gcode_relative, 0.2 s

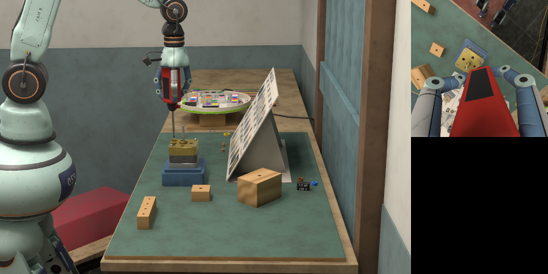R 398 89 262, -2 0 -100, -7 100 0, 38, tips 0 -27 144, 34 11 146, -10 16 144. Base. Camera 614 -1718 693, -7 95 -29, 100 6 -2

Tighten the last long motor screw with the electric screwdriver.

G91 G1 X-0.6 Y-11.1 Z6.7 A-0.1 B0.2 C-5.1 S23.7
